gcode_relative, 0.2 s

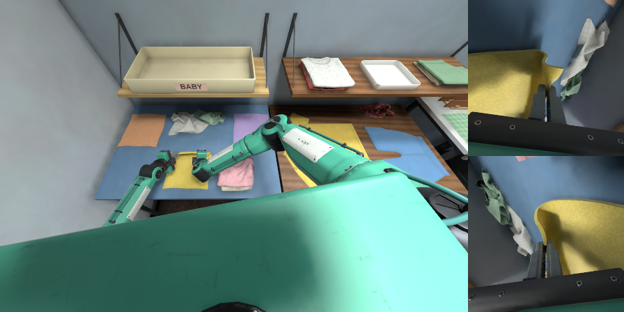R 598 89 49, 82 7 -57, -57 21 -79, 4. L 620 224 52, 75 -37 -56, 60 0 80, 4. Base. Camera 120 -11 807, 49 -9 -87, -18 -98 0

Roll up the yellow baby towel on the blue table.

T1 G91 G1 X-7.6 Y1.6 Z-0.3 A-0.1 B-0.6 C-0.2 S4.1
T2 G91 G1 X-6.9 Y1.3 Z-2.0 A0.1 B-0.7 C-0.1 S4.0
